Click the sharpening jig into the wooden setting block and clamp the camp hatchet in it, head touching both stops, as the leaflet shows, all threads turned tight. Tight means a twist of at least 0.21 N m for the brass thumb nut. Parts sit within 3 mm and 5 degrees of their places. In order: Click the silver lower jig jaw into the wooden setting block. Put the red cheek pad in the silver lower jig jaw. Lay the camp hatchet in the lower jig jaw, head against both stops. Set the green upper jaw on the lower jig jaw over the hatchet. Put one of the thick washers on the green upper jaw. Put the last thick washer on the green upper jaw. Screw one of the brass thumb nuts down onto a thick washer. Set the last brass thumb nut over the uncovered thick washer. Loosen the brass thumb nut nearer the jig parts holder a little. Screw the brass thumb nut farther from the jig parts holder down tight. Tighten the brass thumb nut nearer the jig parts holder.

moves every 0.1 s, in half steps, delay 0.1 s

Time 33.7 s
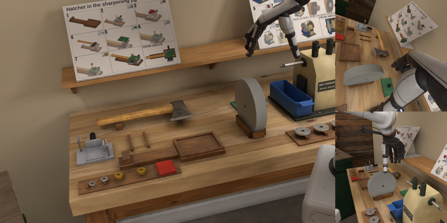C526 R579615581500600501411499545136t521485675i530648677m506649678r482650673l460647646e614532469

hold
B502502502
B507508506
B514516512
B520524518
B526532524
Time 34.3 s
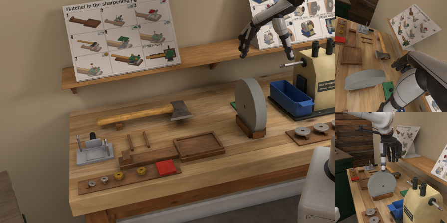C526 R570615577499600501410499543136t521484675i530648677m506649678r482650673l460647646e609532467

B531538528
B535543532
B539548536
B541551539
B542553540
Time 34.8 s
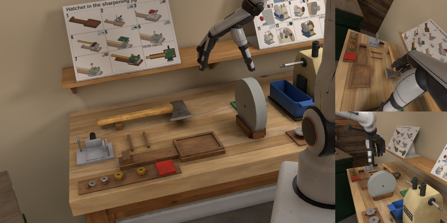C526 R531615557499600500405499532136t521484675i530648677m506649678r482650673l460647646e584532454

B542553540
R501498498 B541552539
B540549537
B537545534
B533541531
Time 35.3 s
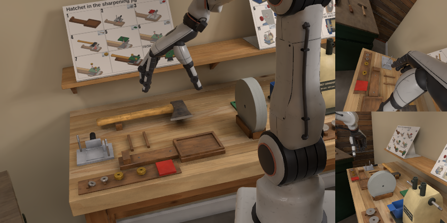C526 R485615526500600501402500518136t521484675i530648677m506649678r482650673l460647646e554532431

B528535527
B523528522
B518520516
B511512509
hold
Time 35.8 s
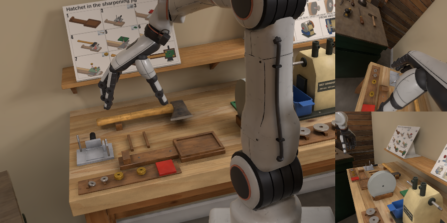C526 R462615505500600501400500510136t521484675i530648677m506649678r482650673l460647646e537532415

hold
hold
hold
hold
hold
hold
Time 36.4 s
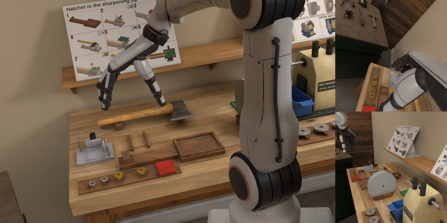C526 R462615505500600501400499509136t521484675i530648677m506649678r482650673l460647646e535532414

R500508500e500510500
R500522500e500524500
R501538498e500536500
R501548498e500540500
R501552498e499542502
R500544500e500542500
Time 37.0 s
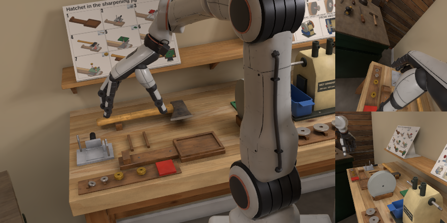C526 R462623505499600501400499510136t521484675i530648677m506649678r482650673l460647646e535539414

R500542500e500542500
R501538498e500540500
R501538498e501540498
R500540500e500542500
R500542500e500542500
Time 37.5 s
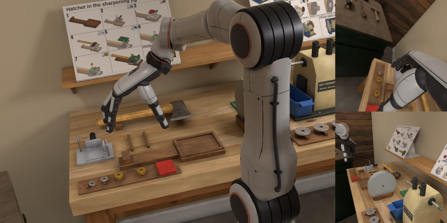C526 R462634505499600501400499509136t521484675i530648677m506649678r482650673l460647646e535550414

R501538498e500542500
R501528498e501542496
R500514500e501528498
hold
hold
